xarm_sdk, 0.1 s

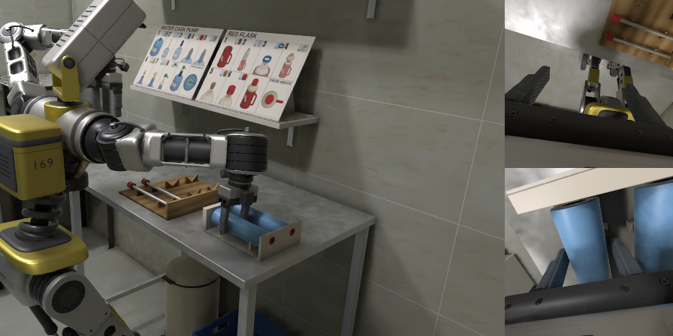R 336 -312 34, -14 1 -99, 99 -7 -14, 62. L 276 202 281, 0 0 -100, 0 -100 0, 110. Base. Camera -499 -1061 573, 73 61 -31, 65 -76 6
right.set_servo_cartesian([335.6, -311.5, 33.9, -172.0, 0.0, 86.2])
right.set_gripper_position(477)
left.set_servo_cartesian([275.8, 202.0, 281.0, 180.0, 0.0, 0.0])
left.set_gripper_position(850)
base.move(0.0, 0.0, 0.0)

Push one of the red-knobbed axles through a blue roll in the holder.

right.set_servo_cartesian([336.5, -311.8, 43.9, -172.1, 0.0, 86.2])
left.set_servo_cartesian([277.6, 210.9, 277.0, 180.0, 0.0, 2.0])
